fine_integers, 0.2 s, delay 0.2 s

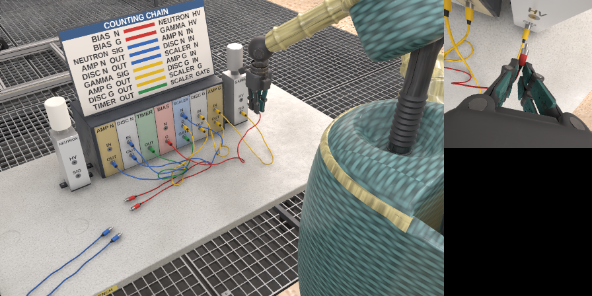R 756 -384 123, 6 0 -100, -13 -99 -1, 12. Camera -209 644 961, 61 -53 -59, -67 -74 -3
75648,-38356,12341,-31317,2085,-896,1164

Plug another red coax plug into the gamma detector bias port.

76502,-38582,12244,-31311,2216,-1037,621
